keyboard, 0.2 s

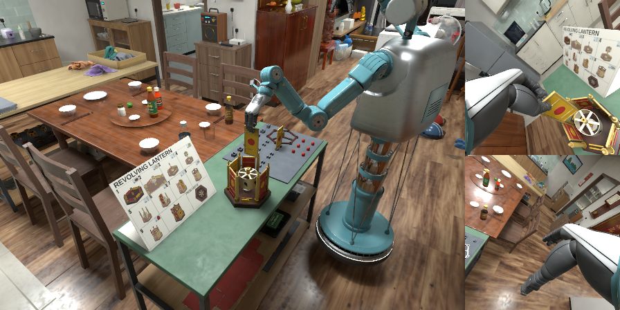R 586 236 1747, 0 100 0, -62 0 78, 96, tips 15 -12 123, 21 106 124, 4 106 125. L 76 566 1040, -3 100 -4, 55 5 83, 0, tips 16 -40 124, 22 -54 125, 4 -55 125. Base. Camera 927, 0 55 83, 100 0 0

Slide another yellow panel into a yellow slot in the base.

L> a6 r5 s32 q8
